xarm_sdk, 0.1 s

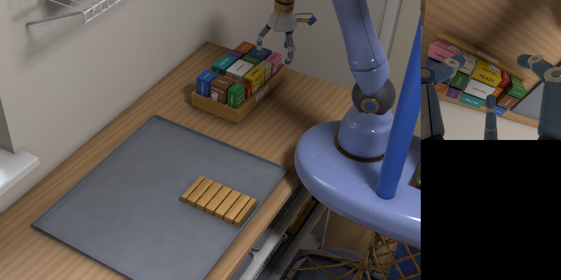R 423 -185 204, 1 1 -100, 4 100 1, 86, tips 0 -51 147, 44 26 147, -45 26 147. Base. Camera -266 1371 1273, 39 -65 -65, -85 -52 1
arm.set_servo_cartesian([422.9, -185.1, 204.0, 179.5, 0.5, 177.6])
arm.set_gripper_position(517)
arm.move_thumb(0.0, -50.6, 146.9)
arm.move_index(44.4, 25.9, 147.2)
arm.move_middle(-44.8, 25.9, 146.8)
base.move(0.0, 0.0, 0.0)

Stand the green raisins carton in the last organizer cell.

arm.set_servo_cartesian([395.8, -170.6, 208.8, 179.4, -0.2, 177.7])
arm.set_gripper_position(522)
arm.move_thumb(0.0, -50.8, 147.0)
arm.move_index(44.7, 26.1, 147.2)
arm.move_middle(-45.4, 26.4, 147.0)
base.move(0.0, -0.2, 0.0)
